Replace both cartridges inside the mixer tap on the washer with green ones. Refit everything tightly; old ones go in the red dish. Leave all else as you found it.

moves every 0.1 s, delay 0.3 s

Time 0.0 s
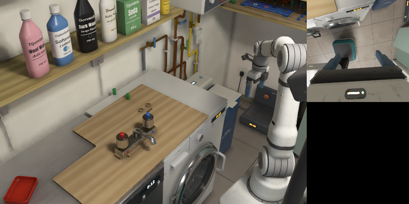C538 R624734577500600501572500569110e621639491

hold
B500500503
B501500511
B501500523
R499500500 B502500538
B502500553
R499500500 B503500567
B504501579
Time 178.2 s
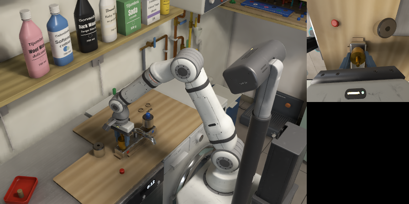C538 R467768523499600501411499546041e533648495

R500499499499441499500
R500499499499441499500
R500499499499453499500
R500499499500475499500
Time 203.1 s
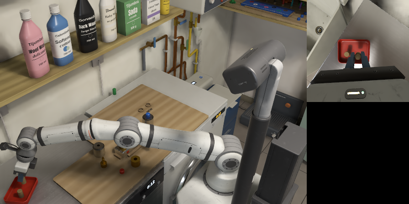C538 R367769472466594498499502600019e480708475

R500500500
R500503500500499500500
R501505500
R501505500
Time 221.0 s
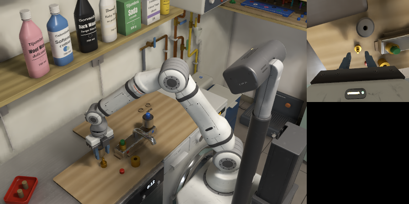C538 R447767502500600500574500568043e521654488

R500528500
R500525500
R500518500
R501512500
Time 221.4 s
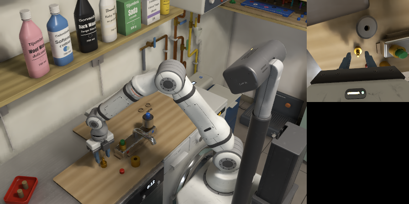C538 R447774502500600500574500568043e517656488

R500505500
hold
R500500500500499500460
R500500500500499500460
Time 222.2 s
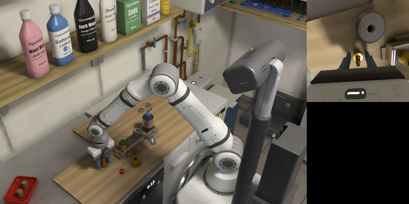C538 R447783502500600500573500568042e513660489

hold
hold
R500492500
R501484500
R504477503
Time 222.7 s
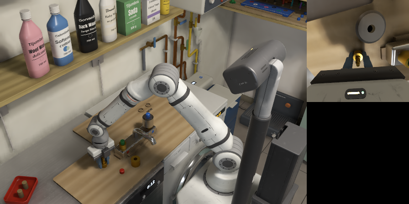C538 R447783502500600500573500568028e513660489

R508475508
R515471516
R521467521
R526466525
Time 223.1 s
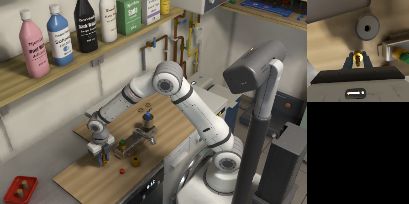C538 R448776503500600500573500568028e516657489

R528469527
R529476529
R529484528
R522497521
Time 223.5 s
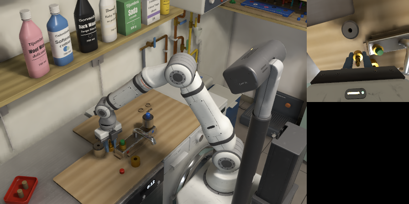C538 R456764511500600500573500568028e527650491

R513508513
R505512506
R502508502
R501503500
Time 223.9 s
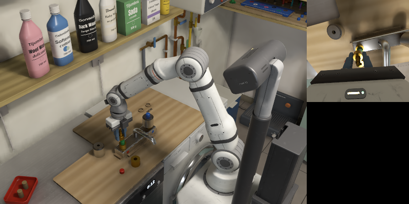C538 R467759522500600500573500568028e536646493

hold
hold
hold
R500501500
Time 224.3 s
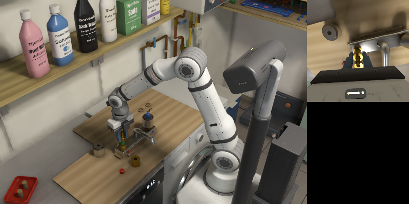C538 R467762522500600500573500568028e535647494

R500503500
R500505500
R500505500
R500505500
R500505500
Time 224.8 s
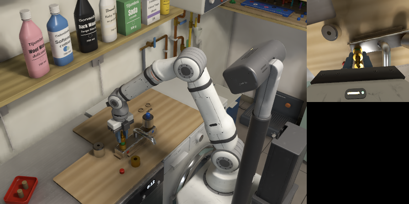C538 R467763523500600500573500568028e535647494

R500505500
R500505500
R500505500
R500505500
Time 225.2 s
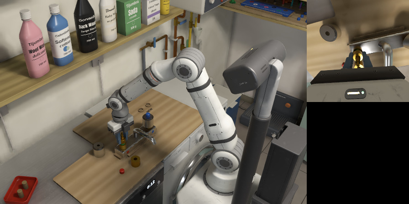C538 R467765523500600500573500568028e534648495

R500504499
hold
hold
R500500500
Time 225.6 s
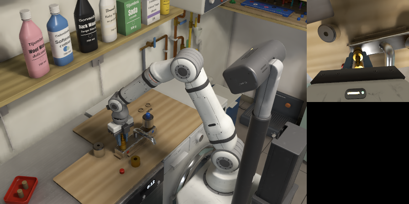C538 R467767523500600500573500568028e533648495

hold
hold
hold
R500500500500500500513
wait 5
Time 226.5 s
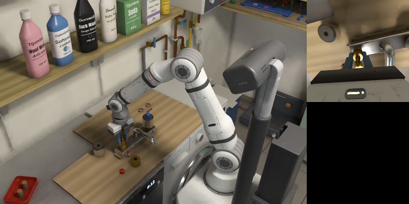C538 R467767522500600500573500568033e533648495

R500498500
R500494500
R501487500
R501479500
R500473500
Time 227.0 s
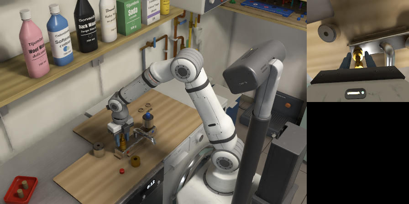C538 R467767523500600500573500568041e533648495

R500470500
R502475497500500500514
R509488489
R516504481
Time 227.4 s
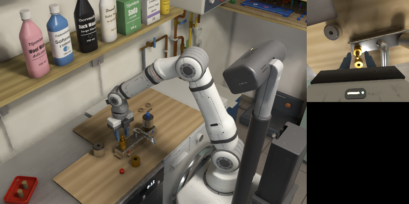C538 R467758523500600500573500568041e537646494

R523521473
R525531470
R525535471
R521532475
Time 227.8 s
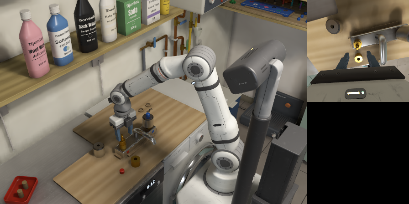C538 R472755517500600500573500568055e542643490

R515526482
R509519489
hold
hold
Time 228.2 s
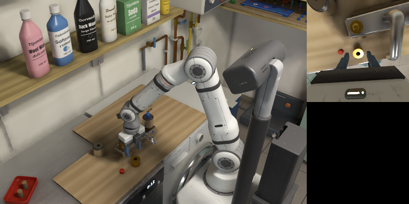C538 R481769506500600501573500568055e543643487

R500499500
hold
hold
R500505500
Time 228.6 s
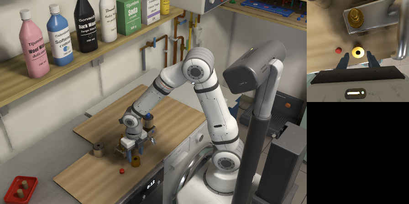C538 R483772505500600500573500568055e541643487

R500512501
R500519501
R500521500
R501517500
R501511500
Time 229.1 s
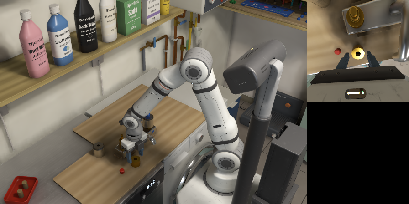C538 R482775505500600500573500568055e539644488

R501505500
R500502500
hold
R500500500500500500460
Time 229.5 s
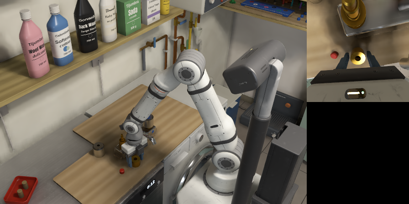C538 R483782505500600500573500568055e534647490

R500500500500500500460
R500500500500500500460
R500500500500500500460
R500500500500500500460
R500500500500500500490
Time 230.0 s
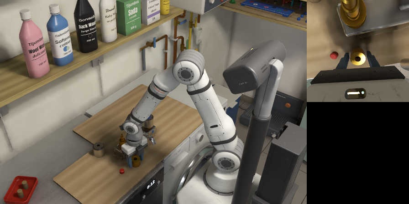C538 R483782505500600500573500568051e533647490

R500500500500500500490
R500500500500500500490
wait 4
R500492500
R500484500500496500500
R500479500500477500500
R500479500500456500500
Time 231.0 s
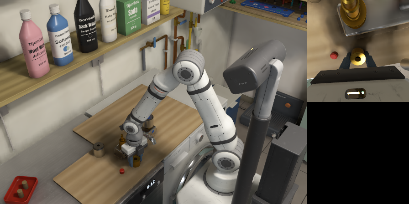C538 R483782505500600500573500568041e533647490

R499476501499444500500
R497471503499441500500
R496468505500441500500
R495468506500441500500
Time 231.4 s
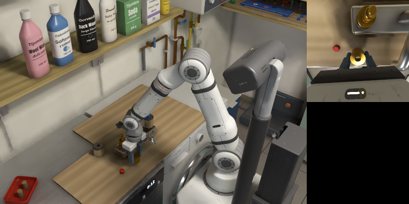C538 R483775505500600500550500587041e539644488

R493469508500441500500
R491470511500441500500
R488473514500442500500
R486475516499442500500
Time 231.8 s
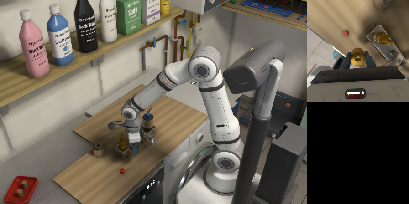C538 R481763506500600500470500595041e547641486

R484479518499441500500
R482484521500441500500
R482492522500441500500
R482499521500441500500
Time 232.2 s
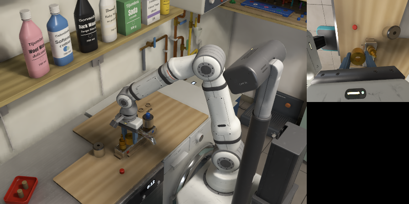C538 R477752512500600500410500544041e549641486

R487506516499441500500
R492511509500445501500
R497515503500464501500
R500517501500485501500
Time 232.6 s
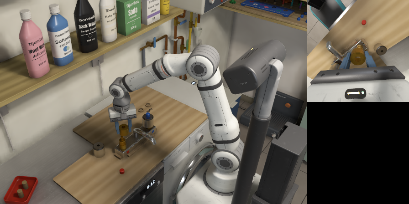C538 R470748520501600500407500464041e544643490

R501518500500497500500
R500517500
R500513499
R500510500
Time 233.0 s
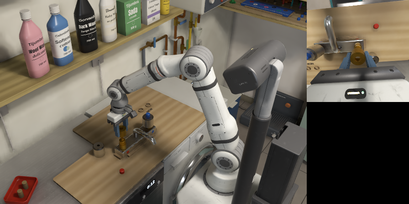C538 R467753522500600500438500422041e540645492

R501505500
hold
hold
R500499500
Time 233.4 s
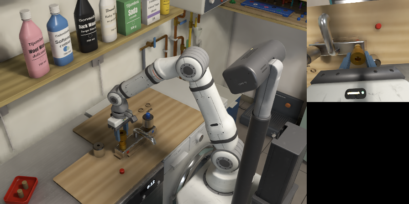C538 R467759522500600500438500421041e537646493

hold
R500501500
R500503500
R500505500
R500505500
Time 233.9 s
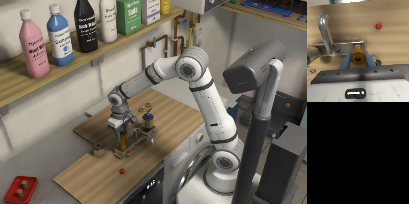C538 R467760522500600500438500421041e537646494

R500505500
R500506500
R500506500
R500506500
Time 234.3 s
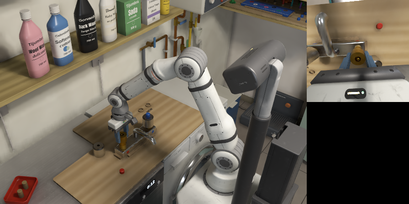C538 R467762522500600500438500421041e536647494

R500505500
R500505500
R500505500
R501505500
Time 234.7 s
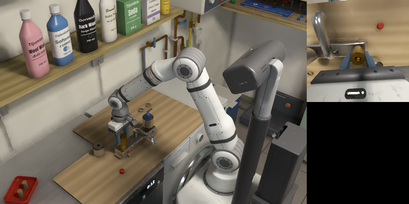C538 R467765522500600500438500421041e534647495

R501506500
R500506500
R500504500
R500502500
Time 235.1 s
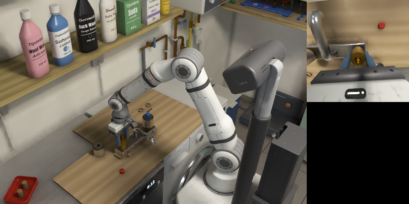C538 R467767523500600500438500421041e533648495

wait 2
R500502500500523500500
R500502500500546500500
R500502500500558500500
R500503500501559500500
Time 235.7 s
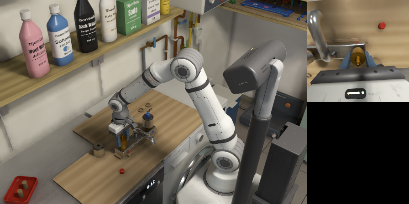C538 R467768522500600500438500421041e532648495

R500503500501559500500
R500502500500559499500
R500502500500560499500
R500503500500560499500
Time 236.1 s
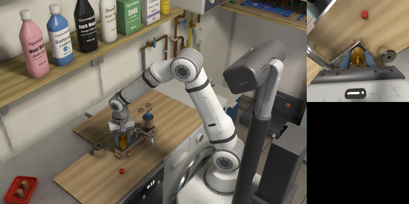C538 R467768522500600500402500480041e532648495

R500503500500560499500
R500502500500559499500
R500503500500559499500
R500503500500560499500
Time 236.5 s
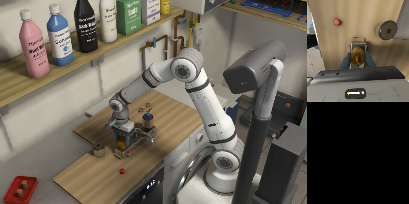C538 R467768522499600500419500558041e532648495

R500503500500560499500
R500503500500560499500
R500503500500559499500
R500503500500560499500
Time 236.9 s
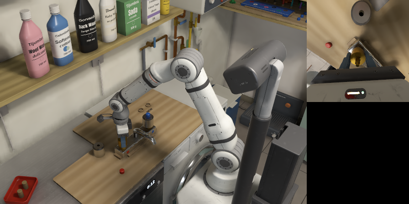C538 R467768522499600500487500599041e532648495

R500503500500560499500
R500503500501560499500
R500502500501559499500
R500502500500559499500
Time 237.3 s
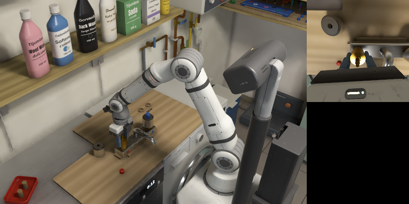C538 R467768522499600500564501577041e532648495

R500502500500560499500
R500502500500560499500
R500502500500560499500
R500502500500559499500
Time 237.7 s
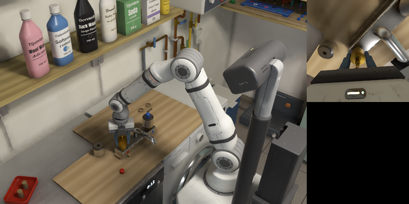C538 R467768522499600500600501506041e532648495

R500502500500559499500
R500502500500560499500
R500502500500560499500
R500502500500556499500
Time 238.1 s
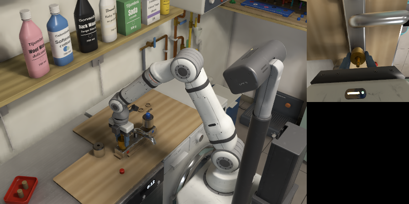C538 R467768522499600500572501430041e532648495

R500502500500537499500
hold
hold
hold
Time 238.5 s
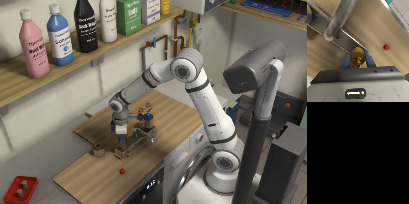C538 R467768522499600500499500400041e532648495

R500500500500500500500
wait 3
R500500500500500500510
R500500500500500500509
hold
hold
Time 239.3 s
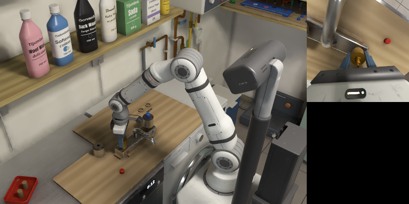C538 R467768522500600500486500401041e532648495

hold
hold
R500500500500492500500
R500501500500471499500
R500502500499453499500
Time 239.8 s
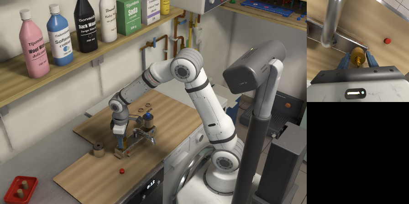C538 R467768522500600500486500401050e532648495

R500502500499444500500
R500500500499443501500
R501499500500442500500
R500499500500442500500
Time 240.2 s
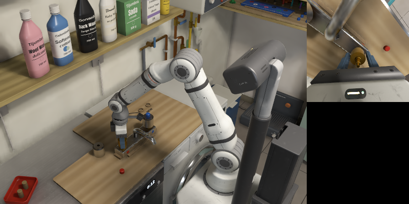C538 R467769522501600500521500402050e532649496

R500500500500442500500
R500500500499442500500
R501500500499442500500
R500500500499442500500
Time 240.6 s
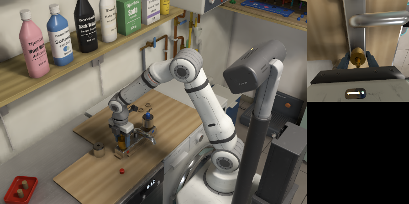C538 R467769522500600500585500447050e532649495

R500499500500443500500
R500499500500443500500
R500499500500442500500
R500500500499442500500
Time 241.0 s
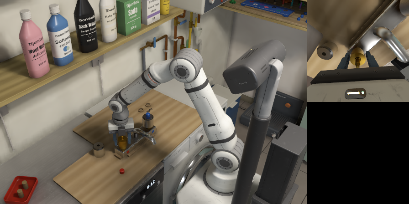C538 R467769523500600500597500525050e532649496

R500500500499442500500
R500500500500442500500
R500499500500442500500
R500499499500442500500
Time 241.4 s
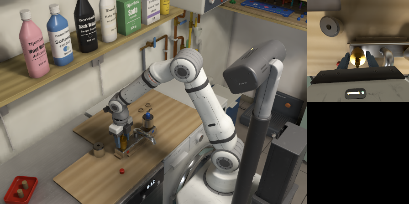C538 R467768523500600500549500587050e532649495

R500500500499443500500
R500500500499443500500
R500500500500442500500
R500499500500450500500
